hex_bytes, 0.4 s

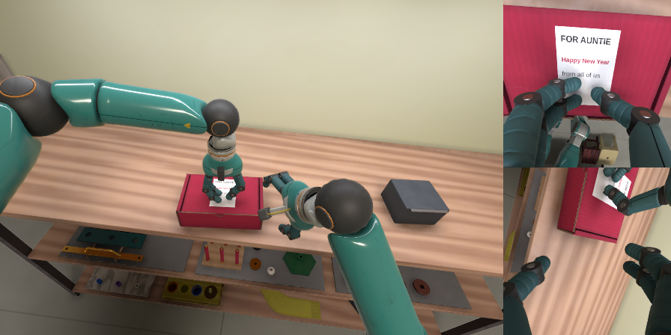R 83 437 328, -22 78 58, -28 -62 73, 88, tips 0 -53 146, 12 52 147, -12 52 146. L -44 493 398, 0 100 1, 100 0 -1, 10, tips 0 13 146, 12 -15 147, -12 -13 147. Base. Camera 578, 4 70 71, 100 -6 0

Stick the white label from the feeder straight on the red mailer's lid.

63B7FF7B381484E78F49C80080080080080080080080080094981080080C7FD7F8EFA80080080080080D7F88008067F4800800800
